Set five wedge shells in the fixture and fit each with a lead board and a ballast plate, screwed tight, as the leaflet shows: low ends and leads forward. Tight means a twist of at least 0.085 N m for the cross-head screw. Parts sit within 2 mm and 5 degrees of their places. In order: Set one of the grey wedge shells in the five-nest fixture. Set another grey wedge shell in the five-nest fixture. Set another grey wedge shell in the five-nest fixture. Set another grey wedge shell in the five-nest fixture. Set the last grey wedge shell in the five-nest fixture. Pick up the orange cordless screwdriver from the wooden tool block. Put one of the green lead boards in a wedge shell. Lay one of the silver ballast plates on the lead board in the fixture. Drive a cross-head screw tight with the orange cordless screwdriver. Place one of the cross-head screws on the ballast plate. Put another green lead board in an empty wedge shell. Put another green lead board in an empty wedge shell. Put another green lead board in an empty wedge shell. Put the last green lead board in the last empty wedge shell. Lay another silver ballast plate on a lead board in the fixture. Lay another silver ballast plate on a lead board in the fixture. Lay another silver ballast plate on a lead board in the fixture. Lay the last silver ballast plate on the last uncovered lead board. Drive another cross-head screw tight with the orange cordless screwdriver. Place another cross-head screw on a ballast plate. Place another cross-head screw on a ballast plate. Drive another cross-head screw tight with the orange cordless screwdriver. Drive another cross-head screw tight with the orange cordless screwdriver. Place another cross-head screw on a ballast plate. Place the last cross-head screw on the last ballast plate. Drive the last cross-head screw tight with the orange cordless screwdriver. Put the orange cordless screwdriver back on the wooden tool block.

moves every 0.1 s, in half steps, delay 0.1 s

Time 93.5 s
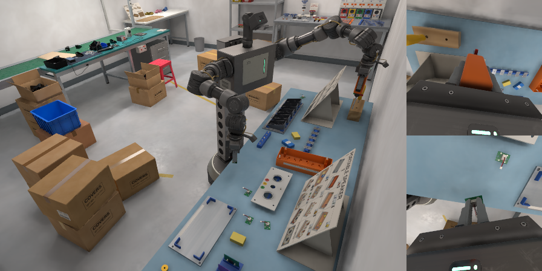C534 R533696492500600499484499401012e493613536 L719660591500600500436500423042e691588647

R559468551e523466505 L411494425500516500500e442492445
R543476539 L407496430500516500500e439492448
R522488520 L402494438500520500500e444490460
L394496453500522500500
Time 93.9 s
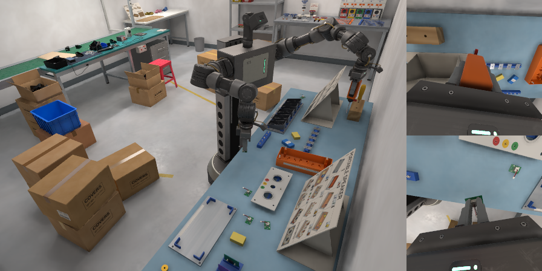C534 R545690502499600499484499401012e497606536 L702660576500600500429500430042e680587636

L388496477499526501500
L387496503499526501500
L393494532499530501500
L399496555500530500500e521468546
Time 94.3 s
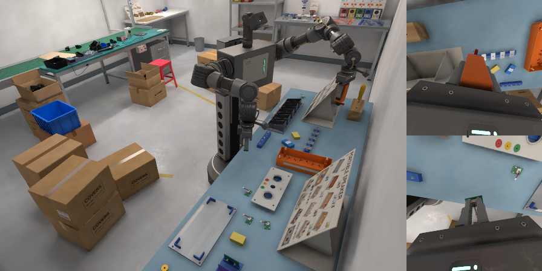C534 R546690503500600500484500401012e497606536 L681660570500600500418500442042e674585634

L404496570500532500500e527470551
L408496578500534500500e525472550
L416496583500536503500e526478548
L422498589500540503500e522480547
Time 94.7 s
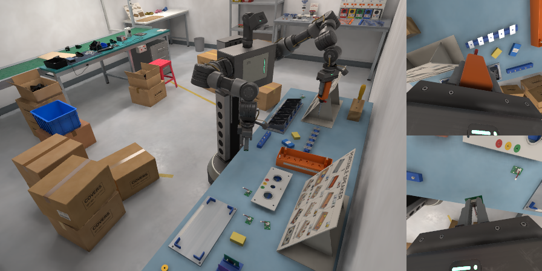C534 R546690503500600500484500401012e497606536 L663659582500600499408500461042e679579642

L432498593501540501500e519482544
L441496589501538501500e516484539
L454496574501532501500e511486532
L469498553501524501500e507490522
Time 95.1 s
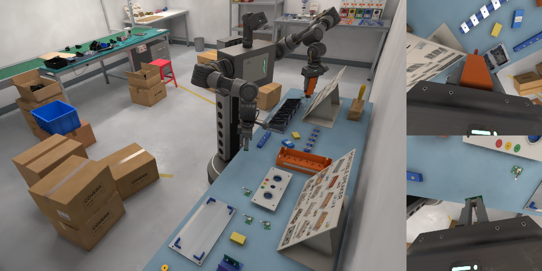C534 R546689503500600500484500401012e497606536 L649659598500600499401500486042e683576651

L483500528
R500500500
L500498503500500500500
hold
